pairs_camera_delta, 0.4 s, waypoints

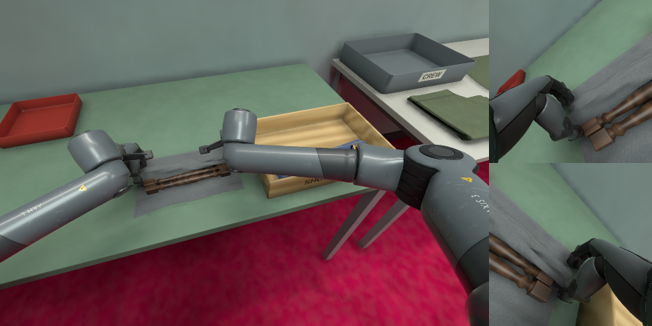R -37 -25 707, 9 64 77, -27 -72 63, 54, tips 17 12 124, 27 81 125, 6 83 125, -16 82 121. L -304 27 660, 1 66 75, 28 72 -64, 56, tips 17 -11 124, 27 -83 125, 6 -83 125, -16 -84 121. Base. Head 0 49. Camera 536, 0 -66 -75

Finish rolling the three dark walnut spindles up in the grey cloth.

R: position x=+0 y=+0 z=+0 grip=-13 thumb thumb_x=+0 thumb_y=+6 thumb_z=+0 index index_x=+0 index_y=-8 index_z=+0 middle middle_x=+0 middle_y=-8 middle_z=+0 ring ring_x=+0 ring_y=-8 ring_z=+0 | L: position x=+0 y=+0 z=+0 rotation rx=-0.9 ry=+0.0 rz=+0.0 grip=-14 thumb thumb_x=+0 thumb_y=-7 thumb_z=+0 index index_x=+0 index_y=+8 index_z=+0 middle middle_x=+0 middle_y=+8 middle_z=+0 ring ring_x=+0 ring_y=+8 ring_z=+0 | base forward=+0 left=+0 turn_left=+0.0 | head pan=+0.1 tilt=-0.1
